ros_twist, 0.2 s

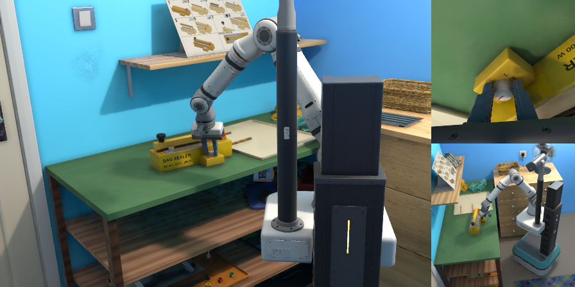R 388 444 51, 34 -3 -94, 7 100 -1, 25. Base. Camera -1305 112 624, 94 17 -30, 17 -98 -5

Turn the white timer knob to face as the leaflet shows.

twist: {linear: {x: 0.000, y: -0.001, z: 0.000}, angular: {x: -0.01, y: 0.00, z: 0.30}}
gripper: {position: 0.000}
cmd_vel: {linear: {x: 0.000, y: 0.000}, angular: {z: 0.00}}
